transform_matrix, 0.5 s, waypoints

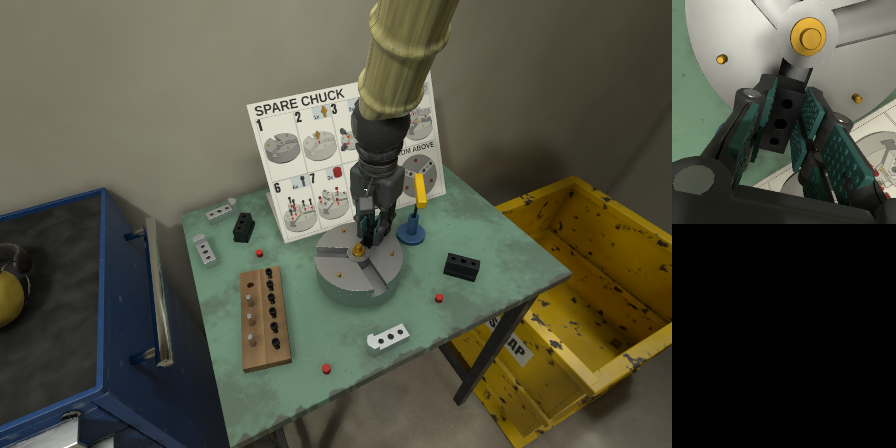R 670 -241 89, 1 -1 -100, 92 40 0, 24. Camera 297 52 582, 61 -34 -71, -52 -85 -4
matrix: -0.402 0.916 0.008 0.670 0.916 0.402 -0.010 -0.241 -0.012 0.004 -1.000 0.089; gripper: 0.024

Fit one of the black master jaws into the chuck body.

matrix: -0.402 0.916 0.007 0.663 0.916 0.402 -0.007 -0.225 -0.010 0.004 -1.000 0.091; gripper: 0.000
